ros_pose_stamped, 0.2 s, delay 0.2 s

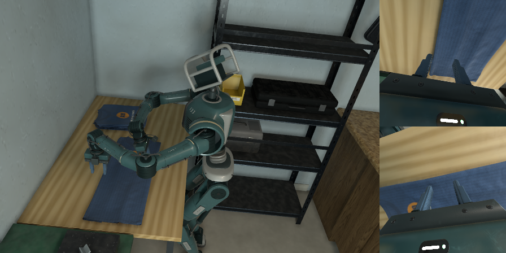R 333 104 938, -30 -1 -95, 1 100 -1, 50. L 550 263 960, 0 0 -100, -100 0 0, 50. Base. Camera 150 1389 2025, -2 -83 -55, -99 -4 9
right_pose: {position: {x: 0.3328, y: 0.1039, z: 0.9380}, orientation: {x: -0.006, y: -0.988, z: 0.004, w: 0.154}}
right_gripper: {position: 0.0497}
left_pose: {position: {x: 0.5498, y: 0.2631, z: 0.9599}, orientation: {x: -0.706, y: 0.709, z: 0.000, w: 0.001}}
left_gripper: {position: 0.0499}
base: {forward: 0.0000, left: 0.0000, turn_left: 0.000}

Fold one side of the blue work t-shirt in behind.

right_pose: {position: {x: 0.3326, y: 0.1039, z: 0.9376}, orientation: {x: -0.006, y: -0.988, z: 0.004, w: 0.153}}
left_pose: {position: {x: 0.5493, y: 0.2635, z: 0.9602}, orientation: {x: -0.706, y: 0.709, z: 0.000, w: 0.001}}
base: {forward: -0.0003, left: -0.0159, turn_left: 0.000}
